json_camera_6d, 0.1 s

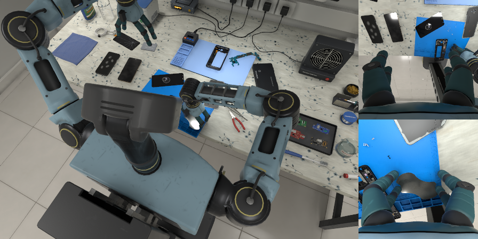R 72 -14 1009, 14 40 91, 72 59 -37, 74, tips 19 -45 131, 19 45 131, -19 45 131, -19 -45 131. L -159 -314 856, 6 48 88, 90 36 -25, 112, tips 19 66 131, 19 -66 131, -19 -66 131, -19 66 131. Camera 1662, -6 -48 -88
{"right": {"position": [0.072, -0.014, 1.009], "rotation": [0.680, -0.705, 0.203, 0.720, 0.588, -0.369], "gripper": 0.074, "thumb": [0.019, -0.045, 0.131], "index": [0.019, 0.045, 0.131], "middle": [-0.019, 0.045, 0.131], "ring": [-0.019, -0.045, 0.131]}, "left": {"position": [-0.159, -0.314, 0.856], "rotation": [0.435, -0.802, 0.409, 0.898, 0.358, -0.255], "gripper": 0.112, "thumb": [0.019, 0.066, 0.131], "index": [0.019, -0.066, 0.131], "middle": [-0.019, -0.066, 0.131], "ring": [-0.019, 0.066, 0.131]}}

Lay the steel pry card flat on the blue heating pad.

{"right": {"position": [0.072, -0.014, 1.008], "rotation": [0.680, -0.705, 0.201, 0.719, 0.587, -0.372], "gripper": 0.069, "thumb": [0.019, -0.042, 0.131], "index": [0.019, 0.043, 0.131], "middle": [-0.019, 0.043, 0.131], "ring": [-0.019, -0.043, 0.131]}, "left": {"position": [-0.159, -0.315, 0.856], "rotation": [0.435, -0.802, 0.408, 0.899, 0.358, -0.254], "gripper": 0.112, "thumb": [0.019, 0.066, 0.131], "index": [0.019, -0.066, 0.131], "middle": [-0.019, -0.066, 0.131], "ring": [-0.019, 0.066, 0.131]}}
